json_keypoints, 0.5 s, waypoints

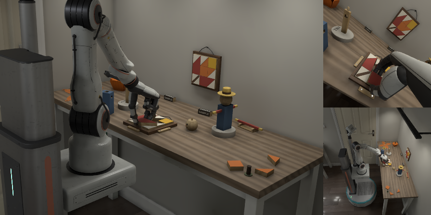R 461 175 845, 0 0 -100, 100 -2 0, 45, tips 22 34 177, 34 99 178, 9 100 178, -14 61 79, -31 60 72. Base. Camera -748 -1155 1499, 67 67 -32, 71 -70 3
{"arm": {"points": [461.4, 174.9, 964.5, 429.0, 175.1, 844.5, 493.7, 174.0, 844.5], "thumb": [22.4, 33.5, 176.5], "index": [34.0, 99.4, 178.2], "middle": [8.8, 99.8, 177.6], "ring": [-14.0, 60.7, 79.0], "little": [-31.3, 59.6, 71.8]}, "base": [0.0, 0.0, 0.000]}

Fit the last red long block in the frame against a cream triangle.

{"arm": {"points": [460.8, 176.2, 961.8, 435.9, 176.3, 841.8, 485.8, 175.4, 841.8], "thumb": [22.9, 38.0, 176.0], "index": [33.5, 96.9, 177.7], "middle": [8.8, 97.3, 177.1], "ring": [-14.4, 60.4, 79.4], "little": [-30.7, 59.5, 71.8]}}
